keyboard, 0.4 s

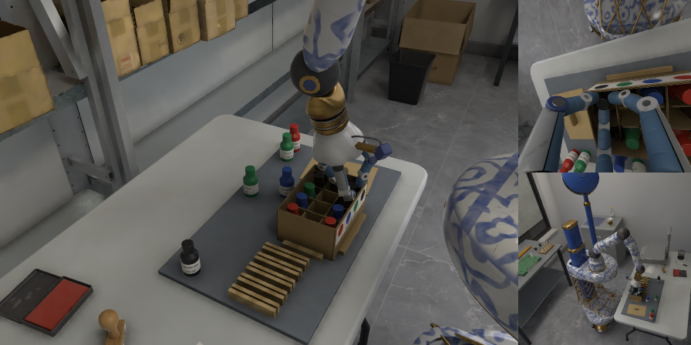R 155 504 648, 31 95 9, -90 33 -28, 17, tips 0 -18 145, 13 7 145, -14 7 144. Base. Camera 1147, -1 59 81, 100 3 0

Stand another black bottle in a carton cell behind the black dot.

> a1 r15 w1 z6 thumb 0 -3 0 index 2 3 1 middle -3 2 0
